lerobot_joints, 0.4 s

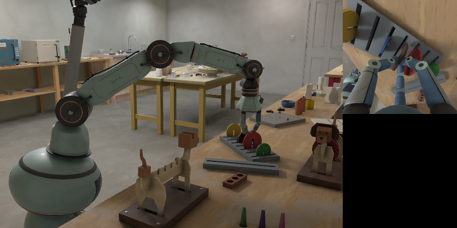R joints 4 41 54 1 74 77, 624 -49 74, 1 0 -100, 15 -99 0, 0, tips 0 -11 146, 5 5 146, -5 5 145. Torso joints 159. Base. Camera 140 -1240 452, 14 96 -23, 99 -15 0
{"j1.pos": 4.5, "j2.pos": 41.0, "j3.pos": 53.8, "j4.pos": 0.7, "j5.pos": 73.6, "j6.pos": 77.0, "grip.pos": 0, "thumb_x.pos": 0.0, "thumb_y.pos": -10.9, "thumb_z.pos": 145.9, "index_x.pos": 4.8, "index_y.pos": 4.5, "index_z.pos": 145.9, "middle_x.pos": -5.3, "middle_y.pos": 4.7, "middle_z.pos": 144.9, "t1.pos": 159.2, "forward.pos": 0.0, "left.pos": 0.0, "turn_left.pos": 0.0}

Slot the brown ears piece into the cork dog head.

{"j1.pos": 6.7, "j2.pos": 26.6, "j3.pos": 70.1, "j4.pos": -1.0, "j5.pos": 63.4, "j6.pos": 64.1, "grip.pos": 21, "thumb_x.pos": 0.0, "thumb_y.pos": 15.2, "thumb_z.pos": 128.8, "index_x.pos": -24.2, "index_y.pos": -13.5, "index_z.pos": 117.9, "middle_x.pos": 23.0, "middle_y.pos": -13.6, "middle_z.pos": 118.3, "t1.pos": 159.2, "forward.pos": 0.1, "left.pos": 0.1, "turn_left.pos": 0.0}
